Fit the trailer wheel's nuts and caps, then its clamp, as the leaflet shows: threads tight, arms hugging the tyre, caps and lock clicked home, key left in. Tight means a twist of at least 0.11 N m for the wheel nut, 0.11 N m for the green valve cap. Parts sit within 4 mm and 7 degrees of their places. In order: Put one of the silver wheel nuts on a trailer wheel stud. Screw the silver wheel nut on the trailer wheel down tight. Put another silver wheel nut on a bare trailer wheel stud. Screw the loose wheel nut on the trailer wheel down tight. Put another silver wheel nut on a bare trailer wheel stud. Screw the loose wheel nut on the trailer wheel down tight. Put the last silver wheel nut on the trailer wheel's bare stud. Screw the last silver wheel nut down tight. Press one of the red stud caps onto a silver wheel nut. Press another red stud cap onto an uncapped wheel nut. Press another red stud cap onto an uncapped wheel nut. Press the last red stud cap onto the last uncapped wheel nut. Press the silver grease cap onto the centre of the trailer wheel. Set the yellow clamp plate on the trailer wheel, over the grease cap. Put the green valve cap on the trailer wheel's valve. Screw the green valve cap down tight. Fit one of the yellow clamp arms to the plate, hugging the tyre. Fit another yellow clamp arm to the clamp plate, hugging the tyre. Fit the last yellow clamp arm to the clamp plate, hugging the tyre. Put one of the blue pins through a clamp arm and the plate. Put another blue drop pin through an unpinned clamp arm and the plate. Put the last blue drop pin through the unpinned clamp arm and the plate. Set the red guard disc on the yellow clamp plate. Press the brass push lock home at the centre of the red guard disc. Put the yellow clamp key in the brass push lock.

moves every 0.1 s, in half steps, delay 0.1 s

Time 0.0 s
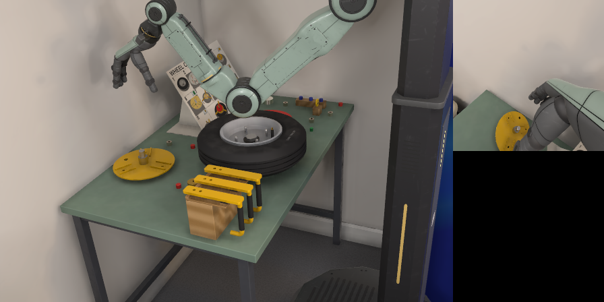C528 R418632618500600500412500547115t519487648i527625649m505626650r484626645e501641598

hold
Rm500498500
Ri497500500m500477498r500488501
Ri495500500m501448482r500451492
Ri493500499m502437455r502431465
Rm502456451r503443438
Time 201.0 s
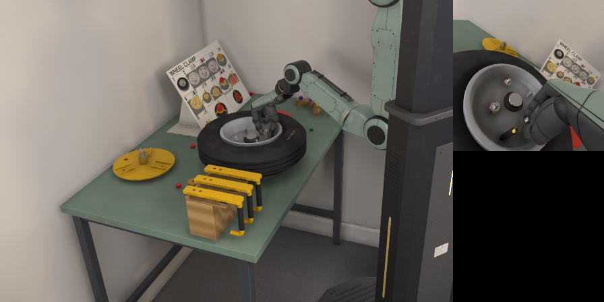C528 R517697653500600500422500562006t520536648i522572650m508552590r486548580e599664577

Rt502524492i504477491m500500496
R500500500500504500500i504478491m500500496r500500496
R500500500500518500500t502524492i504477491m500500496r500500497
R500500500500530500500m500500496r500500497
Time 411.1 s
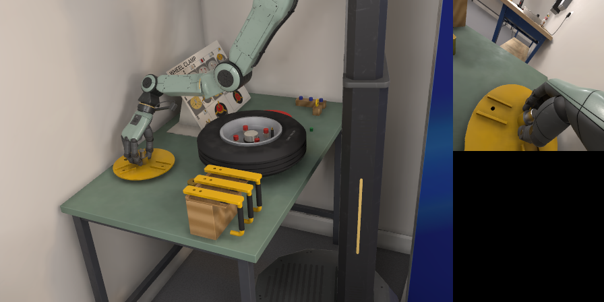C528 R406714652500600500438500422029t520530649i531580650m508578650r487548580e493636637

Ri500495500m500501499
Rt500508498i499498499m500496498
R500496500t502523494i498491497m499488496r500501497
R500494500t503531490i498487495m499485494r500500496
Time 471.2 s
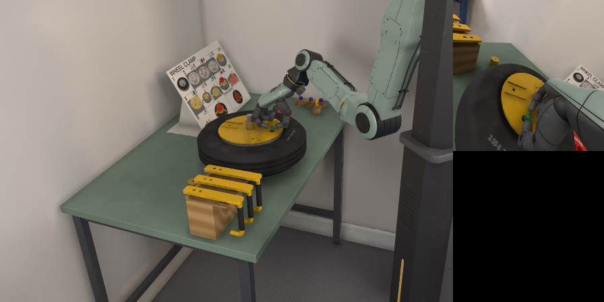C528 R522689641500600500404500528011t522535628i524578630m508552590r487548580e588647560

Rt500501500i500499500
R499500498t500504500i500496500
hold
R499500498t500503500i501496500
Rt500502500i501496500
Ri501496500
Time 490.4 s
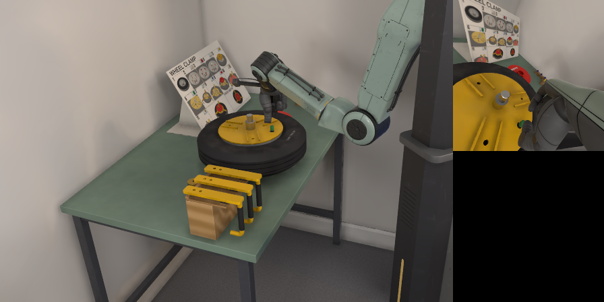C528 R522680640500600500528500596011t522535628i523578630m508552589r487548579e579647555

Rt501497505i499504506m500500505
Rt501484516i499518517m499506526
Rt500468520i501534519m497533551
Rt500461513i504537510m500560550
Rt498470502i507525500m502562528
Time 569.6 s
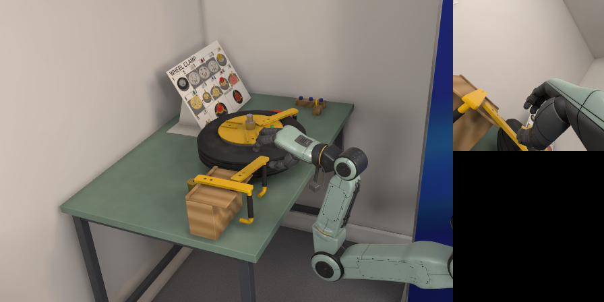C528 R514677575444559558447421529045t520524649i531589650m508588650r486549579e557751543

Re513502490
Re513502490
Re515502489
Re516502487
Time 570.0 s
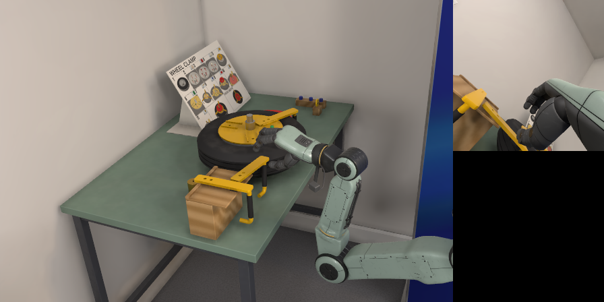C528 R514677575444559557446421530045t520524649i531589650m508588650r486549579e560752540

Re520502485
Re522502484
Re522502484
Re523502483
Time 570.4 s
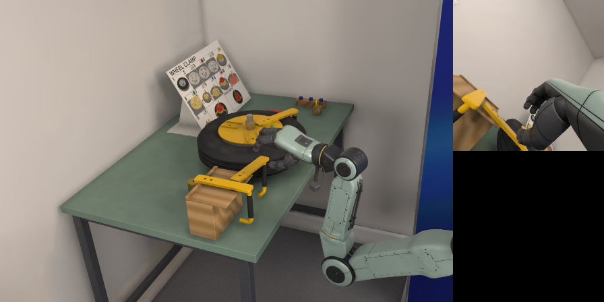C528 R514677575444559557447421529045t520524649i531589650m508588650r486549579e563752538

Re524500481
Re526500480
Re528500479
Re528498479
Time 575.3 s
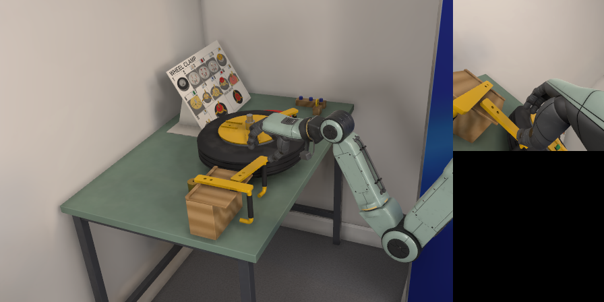C528 R511676580463585538428448546045t520524649i531589650m508589650r486549579e597712517

R489504520475500476500
R489508520476500475500
R489510520476498475500
R489512520476498475500
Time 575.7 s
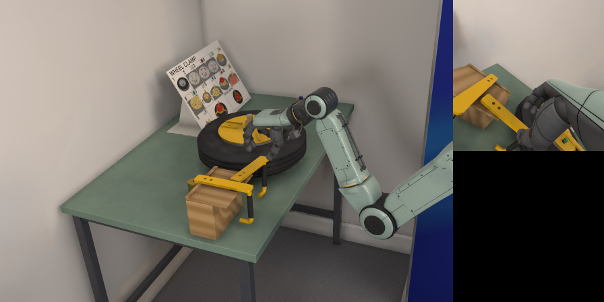C528 R510677583480596520420472553045t520524649i531589650m508589650r486549579e585702529

R489516520475500476500
R491516519477500477500
R494508511487500486500
R499500503496500495500
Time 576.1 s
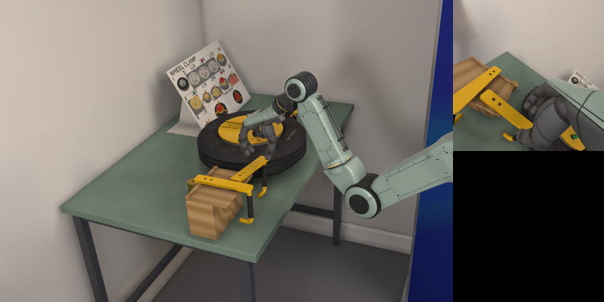C528 R508681587498600502417497556045t520524649i531589650m508589650r486549579e578691538

hold
hold
hold
R498502501
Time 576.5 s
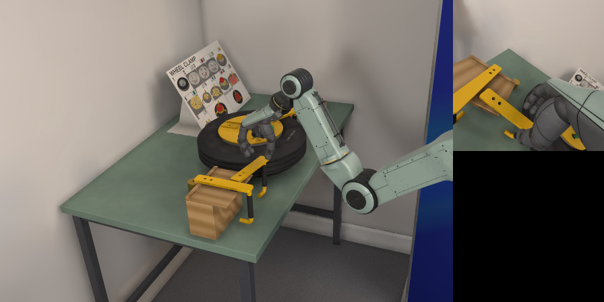C528 R508681587500600500417500556045t520524649i531589650m508589650r486549579e577690538

hold
R500500500e506498498
Re507496495
hold
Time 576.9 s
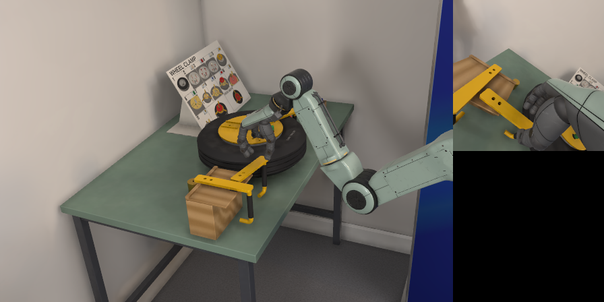C528 R508681587500600500417500556045t520524649i531589650m508589650r486549579e577690538

Re507496495
Re508494494
Re509492492
Re509492492
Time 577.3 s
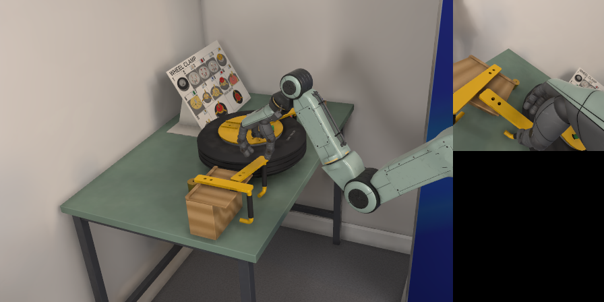C528 R508681587500600500417500556045t520524649i531589650m508589650r486549579e579688537

R500500500e509490492
Re511490491
Re511488491
R500500500e513486490
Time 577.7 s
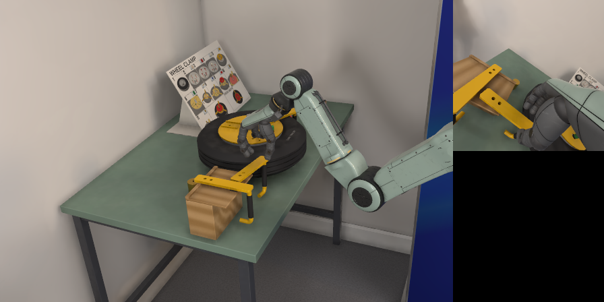C528 R508682587500600500417500556045t520524649i531589650m508589650r486549579e580686535

Re513486490
Re514484487
Re514482487
Re514482487
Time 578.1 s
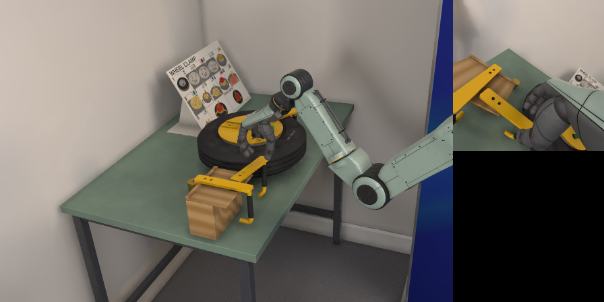C528 R508681587500600500417500556045t520524649i531589650m508589650r486549579e583683533

Re514480487
Re516478487
Re516476487
Re516476487
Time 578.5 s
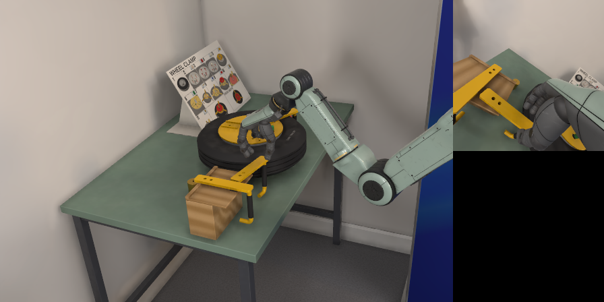C528 R508682587500600500417500555045t520524649i531589650m508589650r486549579e587677530

Re516476487
Re516474487
Re516474487
Re514474487
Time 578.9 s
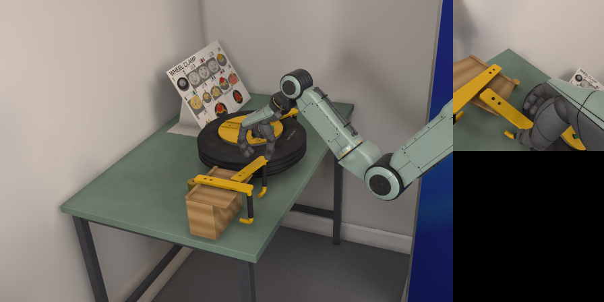C528 R508682587500600500417500556045t520524649i531589650m508589650r486549579e589672527

Re514474487
Re514472487
R500500500e514470487
Re514470487
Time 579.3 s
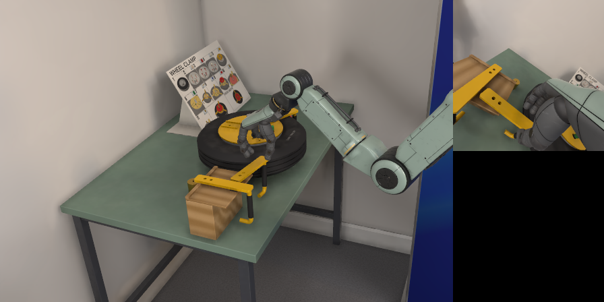C528 R508681587500600500417500556045t520524649i531589650m508589650r486549579e593664524

Re512470488
Re513470490
Re513470490
Re511470491
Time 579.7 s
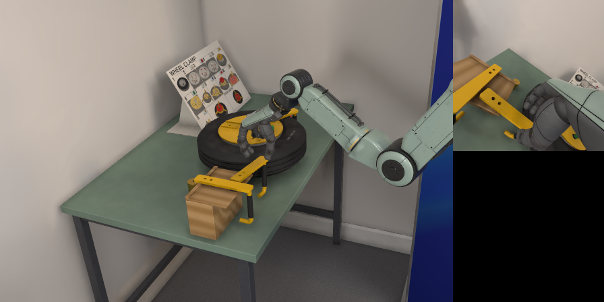C528 R508682587500600500417500556045t520524649i531589650m508589650r486549579e594659523

Re511468491
Re511466491
Re511466491
Re509466492
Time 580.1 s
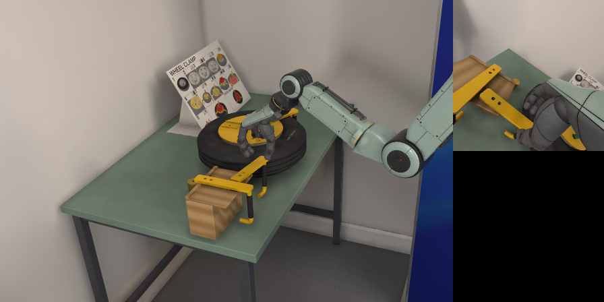C528 R508682587500600500417500556045t520524649i531589650m508589650r486549579e597652521

Re509466492
Re508466492
Re508466494
Re508466494
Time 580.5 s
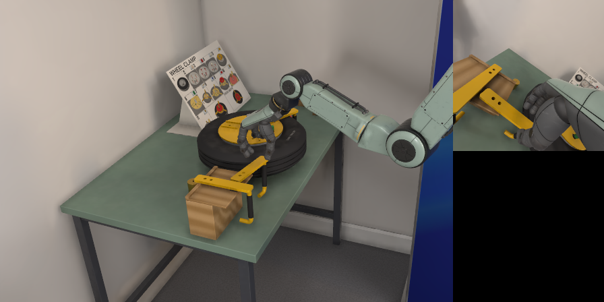C528 R508682587500600500417500556045t520524649i531589650m508589650r486549579e598644519

Re507464495
Re507462495
R500498500e505462496
Re505462496
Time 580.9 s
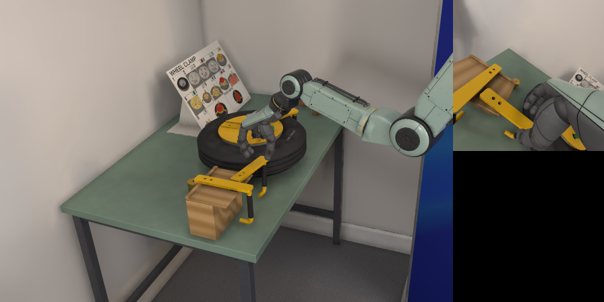C528 R508682587500600500417500556045t520524649i531589650m508589650r486549579e600634518

Re505462496
Re503462497
Re504462498
Re502466499
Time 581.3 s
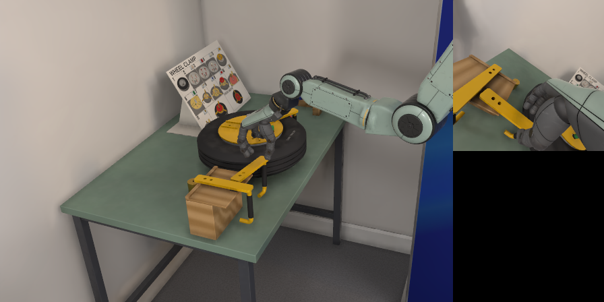C528 R508682587500600500417500556045t520524649i531589650m508589650r486549579e600627518

Re502472499
Re502476499
Re502476499
Re500478500
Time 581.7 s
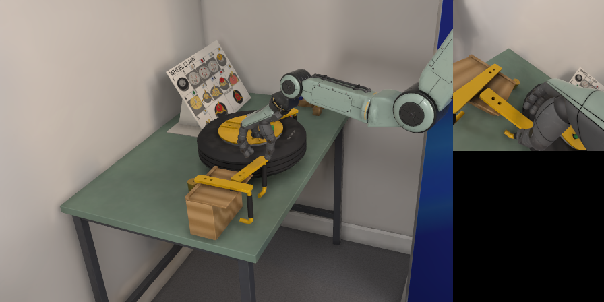C528 R508682587500600500417500556045t520524649i531589650m508589650r486549579e600619518

Re500480500
R500498500e500482500
Re500484500
R500498500e500486500
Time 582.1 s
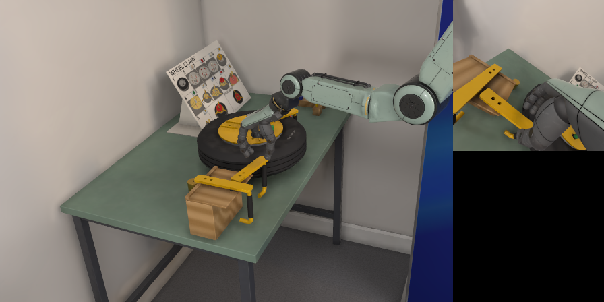C528 R508682587500600500417500556045t520524649i531589650m508589650r486549579e600616518

Re500488500
hold
hold
R500498500
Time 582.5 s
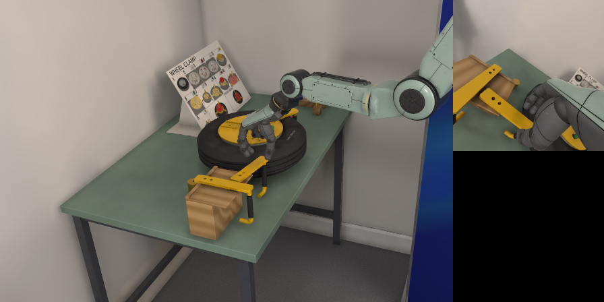C528 R508682587500600500417500556045t520524649i531589650m508589650r486549579e600614518

Re500494500
hold
hold
hold
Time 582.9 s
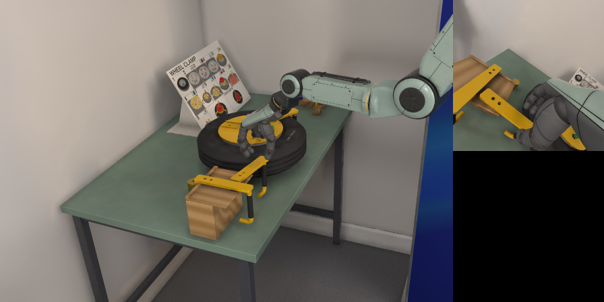C528 R508681587500600500417500556045t520524649i531589650m508589650r486549579e600613518

R497510508493500503500
R494520516486498508500
R494524511490498507500
R499522503496500502500
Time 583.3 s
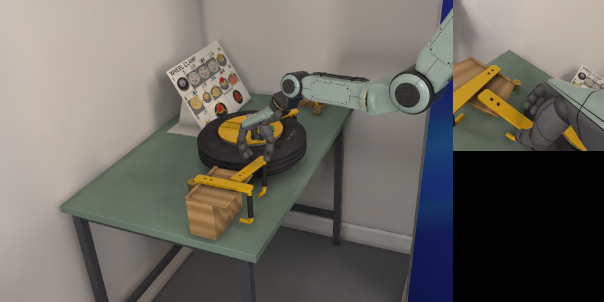C528 R507684589497600494416501555045t520524649i531589650m508589650r486549579e598611521

R501520497
R500516496t500502500i500498500m500498500
R499512498t500505500i500494500m500495500
R500510500m500495500
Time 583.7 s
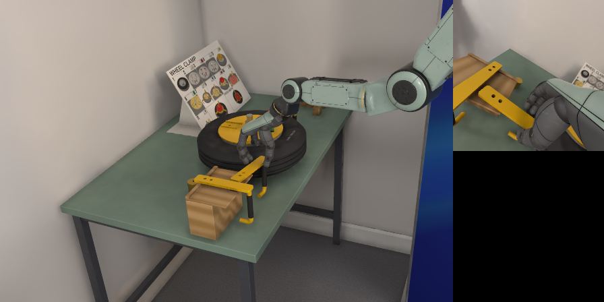C528 R507689589497600493416501555041t520526649i531586650m508586650r486549579e597610523

Rt500504500i500494500m500495500
Rt500503500i500494500m500495500
Rt500503500i500494500m500495500
Rt500504500i500499500m500495500
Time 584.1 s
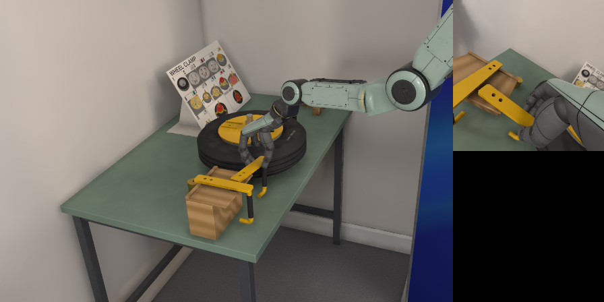C528 R507689589497600493416501555030t520530649i531579650m508580650r486549579e597610523

Rt500499500m500495500
Rt501514497i499491498m500494498r500500499
Rt502529491i498483495m499487494r500500496
Rt504541484i497479493m499482491
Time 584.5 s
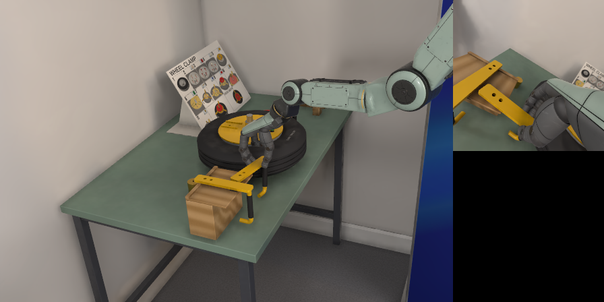C528 R507689589497600493416501555027t520531649i531578650m508577650r486549579e597610523

Rr500500496
Rt504540484i497478493m499481492r500500497
R500500500i497478492r500500497
Rr500501497
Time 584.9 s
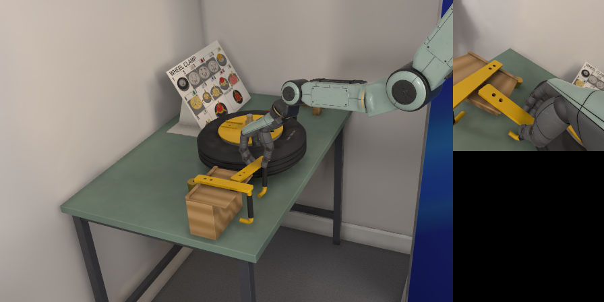C528 R507690589497600493416501555025t520533648i531577650m508577650r487549573e597610523

hold
R500496500m499481491r500501497
R500492500502500499500
R500484500504500498500t505540484r500501497
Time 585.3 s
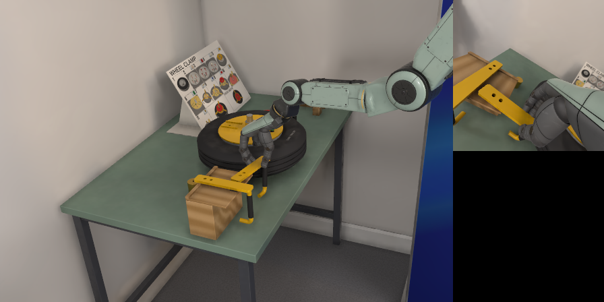C528 R507689589497600493416501555025t519533648i530577650m509577650r486550570e597610523

R499474498507500497500
R499470498509500496500
R498466496507500497500
R497474499506500498500
